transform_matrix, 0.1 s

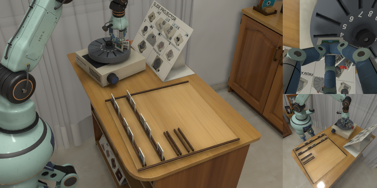R 482 296 190, 2 13 -99, 10 99 13, 0, tips 0 -7 146, 6 3 146, -9 6 147. Base. Camera 9 -994 918, 33 72 -61, 91 -42 0
matrix: -0.995 0.098 0.016 0.482 0.100 0.986 0.133 0.296 -0.003 0.134 -0.991 0.190; gripper: 0.000; thumb: 0.000 -0.007 0.146; index: 0.006 0.003 0.146; middle: -0.009 0.006 0.147
base: 0.000 0.000 0.000

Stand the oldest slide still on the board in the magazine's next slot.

matrix: -0.994 0.108 0.011 0.484 0.108 0.986 0.126 0.294 0.002 0.127 -0.992 0.185; thumb: 0.000 0.003 0.141; index: -0.006 -0.002 0.139; middle: 0.006 -0.004 0.137
